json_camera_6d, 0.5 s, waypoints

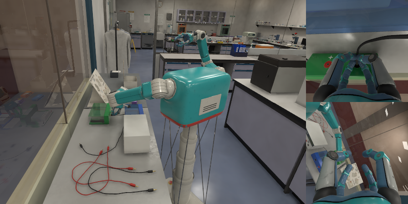R 188 -460 1435, -87 35 -36, -49 -64 59, 39, tips 0 -27 123, 26 0 123, 0 26 123, -26 0 123. L -319 99 1580, -41 84 35, 71 53 -46, 7, tips 0 7 121, 9 0 122, 0 -13 124, -13 0 124. Base. Camera 813, 5 -91 -41
{"right": {"position": [0.188, -0.460, 1.435], "rotation": [0.024, -0.687, -0.726, -0.495, -0.639, 0.588], "gripper": 0.039, "thumb": [0.000, -0.027, 0.123], "index": [0.026, 0.000, 0.123], "middle": [0.000, 0.026, 0.123], "ring": [-0.026, 0.000, 0.123]}, "left": {"position": [-0.319, 0.099, 1.580], "rotation": [0.575, -0.057, 0.816, 0.709, 0.532, -0.463], "gripper": 0.007, "thumb": [0.000, 0.007, 0.121], "index": [0.009, 0.000, 0.122], "middle": [0.000, -0.013, 0.124], "ring": [-0.013, 0.000, 0.124]}, "base": [0.000, 0.000, 0.000]}

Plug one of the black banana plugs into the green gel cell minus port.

{"right": {"position": [0.188, -0.460, 1.435], "rotation": [0.024, -0.687, -0.727, -0.495, -0.640, 0.588], "gripper": 0.040, "thumb": [0.000, -0.027, 0.123], "index": [0.027, 0.000, 0.123], "middle": [0.000, 0.027, 0.123], "ring": [-0.027, 0.000, 0.123]}, "left": {"position": [-0.328, 0.099, 1.579], "rotation": [0.573, -0.054, 0.817, 0.708, 0.534, -0.461], "gripper": 0.000, "thumb": [0.000, -0.011, 0.108], "index": [-0.019, 0.000, 0.098], "middle": [0.000, 0.021, 0.096], "ring": [0.022, 0.000, 0.096]}, "base": [0.000, 0.000, 0.000]}
